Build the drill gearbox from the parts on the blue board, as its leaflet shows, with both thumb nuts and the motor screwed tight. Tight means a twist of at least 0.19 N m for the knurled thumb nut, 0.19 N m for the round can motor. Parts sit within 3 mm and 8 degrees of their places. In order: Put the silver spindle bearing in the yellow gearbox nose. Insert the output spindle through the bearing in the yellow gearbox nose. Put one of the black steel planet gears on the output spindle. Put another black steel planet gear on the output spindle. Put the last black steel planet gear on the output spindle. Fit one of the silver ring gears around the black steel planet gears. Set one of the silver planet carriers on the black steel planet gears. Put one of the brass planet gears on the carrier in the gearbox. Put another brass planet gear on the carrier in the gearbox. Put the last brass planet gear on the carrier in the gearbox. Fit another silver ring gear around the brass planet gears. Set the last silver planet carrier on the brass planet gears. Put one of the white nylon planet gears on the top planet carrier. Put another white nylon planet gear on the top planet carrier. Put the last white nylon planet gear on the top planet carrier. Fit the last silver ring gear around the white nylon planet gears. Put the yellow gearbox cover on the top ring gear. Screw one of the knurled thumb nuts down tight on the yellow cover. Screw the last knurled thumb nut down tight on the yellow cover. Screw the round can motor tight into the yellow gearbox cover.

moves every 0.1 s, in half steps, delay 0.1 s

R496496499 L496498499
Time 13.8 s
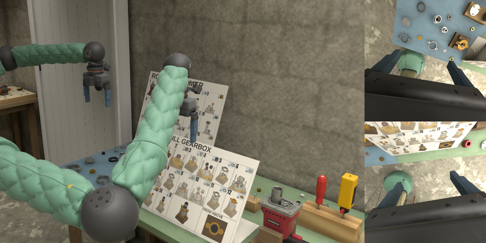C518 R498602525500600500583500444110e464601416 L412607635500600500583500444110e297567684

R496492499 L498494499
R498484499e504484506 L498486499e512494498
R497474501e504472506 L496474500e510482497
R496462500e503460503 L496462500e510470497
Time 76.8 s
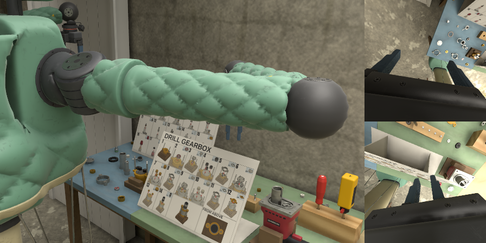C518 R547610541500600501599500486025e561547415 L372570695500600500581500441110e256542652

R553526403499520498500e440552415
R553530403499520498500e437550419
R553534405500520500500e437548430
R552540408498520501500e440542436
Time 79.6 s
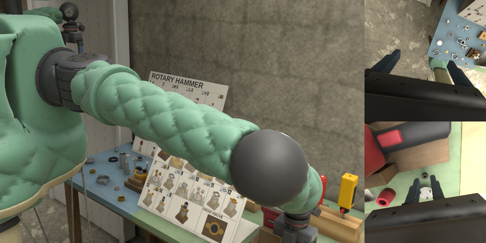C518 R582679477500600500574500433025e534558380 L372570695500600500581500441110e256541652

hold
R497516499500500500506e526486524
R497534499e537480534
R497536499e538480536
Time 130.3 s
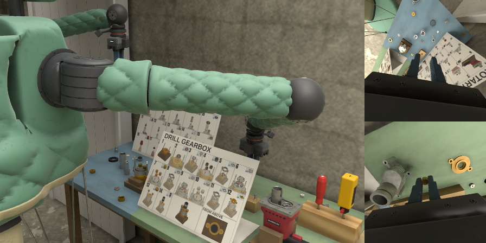C518 R572664599500600500569500427014e577558482 L434571653500600500531500595024e314543680

R388454511e499484538
R388458516500496500500
R390458522500494500500
R393460527498494501500
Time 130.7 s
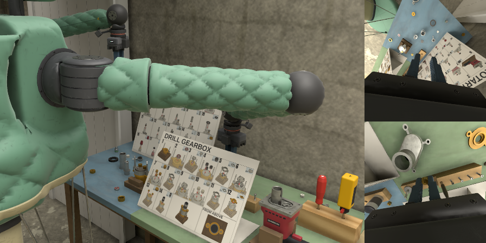C518 R549655602500600501569500428014e577554486 L434571653500600500531500595024e314543680

R389464532498494501500e492492577
R392466537500494500500
R393468539500494500500
R390474538e484502589
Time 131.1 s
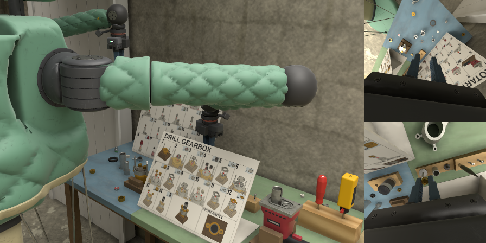C518 R528648608501600500572500431014e576552499 L434571653500600500531500595024e314543680

R389478536500494500500e479500594
R388484530500494500500e477506591
R381490520501494502500e473508591
R385496503501494502500
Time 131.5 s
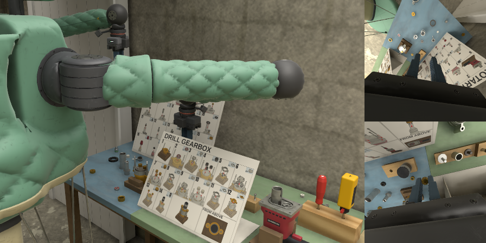C518 R505644616501600500575499434014e572552516 L434571653500600500531500595024e314543680

R385500487501494502500
R388508469500494500500
R395514458500494500500
R397522445500494500500e475526552
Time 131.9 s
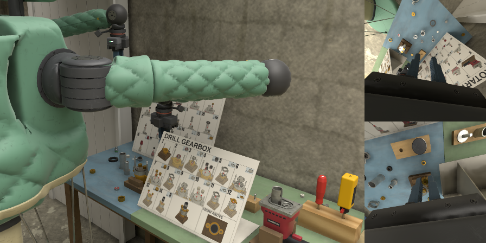C518 R481645615500600500578500437014e568554530 L434571653500600500531500595024e314543680

R406530440501494502500e476530545
R420538445
R444548457
R469540472
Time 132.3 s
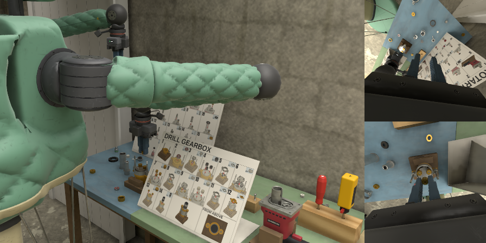C518 R462651604500600501580500440014e563560539 L434571653500600500531500595024e314543680

R487520487
hold
hold
hold
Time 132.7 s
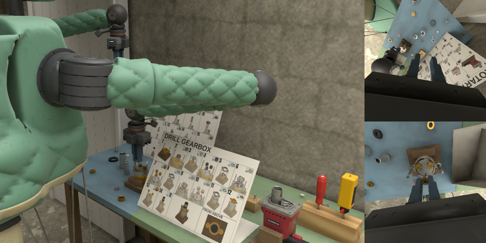C518 R458657601500600500580500440014e562565540 L434571653500600500531500595024e314543680

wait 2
R502498496
hold
R501498495
hold
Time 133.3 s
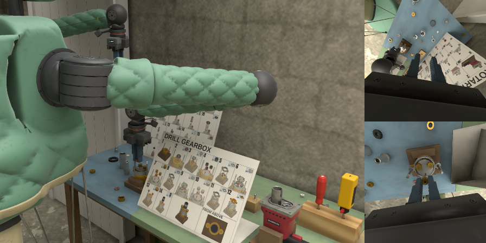C518 R458657601500600500580500440014e562565540 L434571653500600500531500595024e314543680

hold
R501518497
R500534496
R500534496
